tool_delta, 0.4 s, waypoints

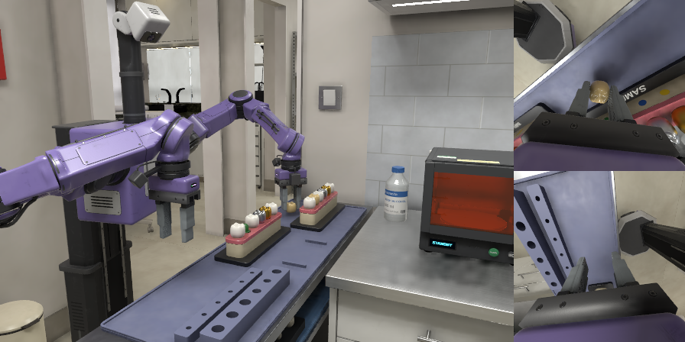R -170 307 832, 0 100 0, -89 0 45, 45. L 107 402 1340, 0 100 0, 95 0 31, 35. Base. Camera 445, 0 21 98, 100 1 0

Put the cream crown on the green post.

R501500500 L392400414500501539490
